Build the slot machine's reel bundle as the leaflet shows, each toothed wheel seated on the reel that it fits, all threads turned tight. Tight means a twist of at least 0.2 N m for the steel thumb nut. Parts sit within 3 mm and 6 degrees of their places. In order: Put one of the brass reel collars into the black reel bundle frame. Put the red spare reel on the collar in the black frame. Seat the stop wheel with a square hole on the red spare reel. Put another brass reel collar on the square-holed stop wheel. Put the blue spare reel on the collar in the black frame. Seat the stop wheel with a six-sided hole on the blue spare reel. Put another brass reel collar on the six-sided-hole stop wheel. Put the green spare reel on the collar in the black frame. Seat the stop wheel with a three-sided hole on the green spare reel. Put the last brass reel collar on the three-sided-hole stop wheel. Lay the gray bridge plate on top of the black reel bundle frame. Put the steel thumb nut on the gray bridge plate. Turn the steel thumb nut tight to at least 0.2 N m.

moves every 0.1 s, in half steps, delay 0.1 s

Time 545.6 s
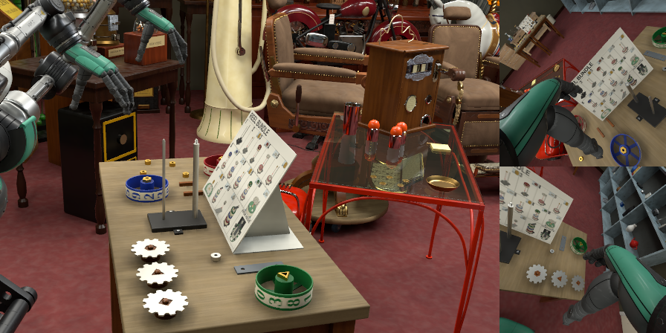C520 R427580557500600500600500502096t515488623i521606624m504606625r487607622l472604602e397552473 L443571651500600500400500499096t515512623i521394624m504394625r487393622l472396602e367587662

hold
B500502501
B499507504
B498515509
B496523514
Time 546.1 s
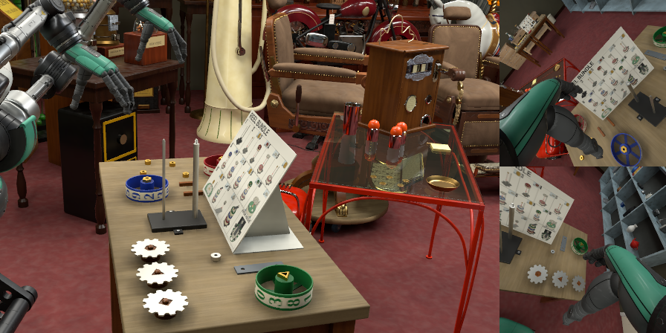C520 R426580559500600500600500503096t515488623i521606624m504606625r487607622l472604602e397552476 L442570654500600501400500498096t515512623i521394624m504394625r487393622l472396602e365587666

L497502510 B495531518
B494537521
B494542524
B493547527
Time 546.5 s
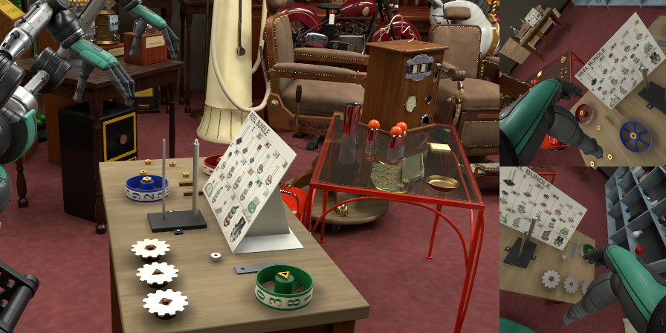C520 R422580580500600500600500509096t515488623i521606624m504606625r487607622l472604602e398552494 L432571675500600500400500492096t515512623i521394624m504394625r487393622l472396602e355587681

B492551530
B491553531
B491553531
B491553531
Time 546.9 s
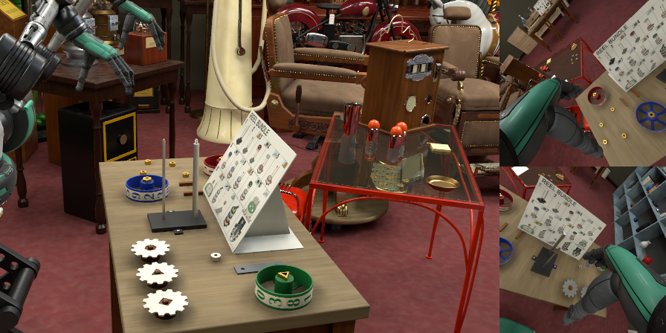C520 R414580608500600500599500517096t515488623i521606624m504606625r487607622l472604602e398552520 L416571704500600500401500484096t515512623i521394624m504394625r487393622l472396602e339587703

B492552531
B492550529
B493546526
B494540523
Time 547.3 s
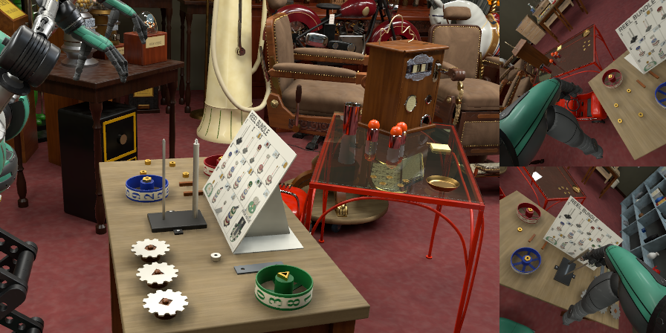C520 R404580635500600500597500525096t515488623i521606624m504606625r487607622l472604602e395552545 L399571730500600500403500476096t515512623i521394624m504394625r487393622l472396602e321587723

B495534520
B496528516
B497521512
B498512508
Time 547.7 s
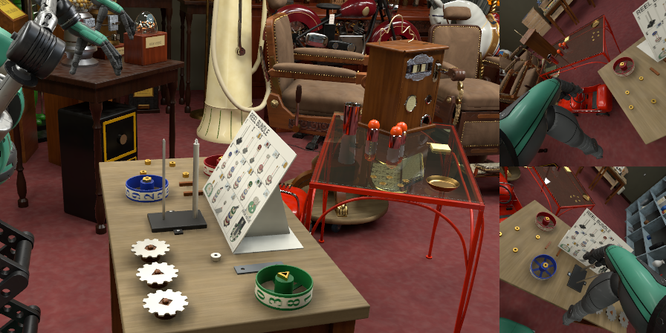C520 R398580650501600500595500530096t515488623i521606624m504606625r487607622l472604602e393552560 L387571745500600500404500471096t515512623i521394624m504394625r487393622l472396602e311587734

hold
hold
hold
hold
